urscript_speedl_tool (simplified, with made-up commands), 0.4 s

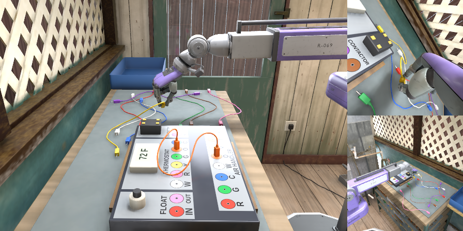R -35 361 938, -4 98 19, -98 0 -22, 0, tips 15 37 122, 17 60 122, 7 33 71, -8 29 64, -17 31 57. Base. Camera 467, 0 40 92, 100 0 0

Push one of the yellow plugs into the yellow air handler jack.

speedl(in_tool([0.172, -0.076, -0.066, -0.01, 0.62, -0.22]), a=5)
rq_move(255)
set_thumb([0.000, 0.000, 0.000])
set_index([0.000, 0.000, 0.000])
set_middle([0.000, 0.000, 0.000])
set_ring([0.000, 0.000, 0.000])
set_little([0.000, 0.000, 0.000])
set_base([0.000, 0.000, 0.000])
